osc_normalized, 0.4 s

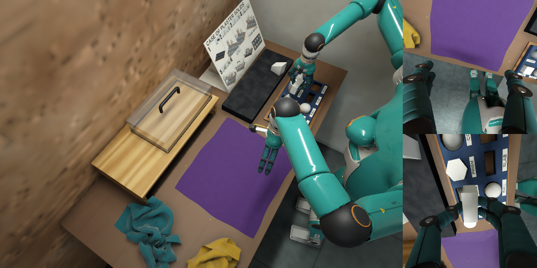R 386 -290 156, 0 0 -100, -94 33 0, 21, tips 0 -19 145, 12 19 146, -12 19 147. L 431 170 297, 0 0 -100, 1 -100 0, 126, tips 0 75 145, 12 -74 147, -12 -74 147. Base. Camera 469 633 1121, 21 -47 -86, -93 -36 -4

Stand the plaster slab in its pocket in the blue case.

[-0.359, -0.213, -0.019, -0.010, -0.008, 0.159, 0.90, 0.000, 0.000, 0.000, 0.000, 0.000, 0.000, 0.000, 0.000, 0.000, 0.000, 0.000, 0.000, 0.000, 0.000, 0.000, -1.00, 0.000, 0.000, 0.000, 0.000, 0.000, 0.000, 0.000, 0.000, 0.000, 0.000, 0.000, 0.000]
